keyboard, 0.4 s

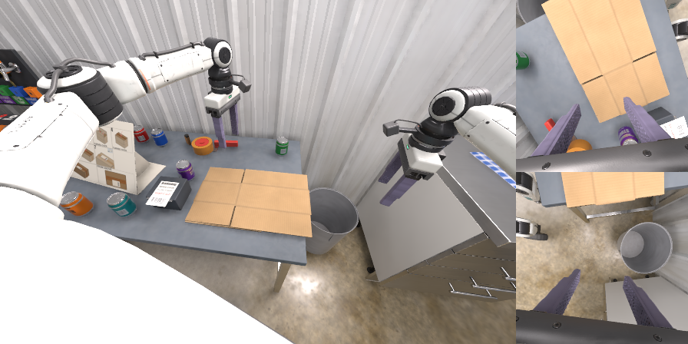R 379 403 319, 0 100 0, 40 0 92, 80. L -105 362 529, 0 100 0, -40 0 -92, 80. Base. Head 26 46. Camera 1366, 0 72 70, 100 0 0

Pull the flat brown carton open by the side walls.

L> d1 B 0 0 10.2
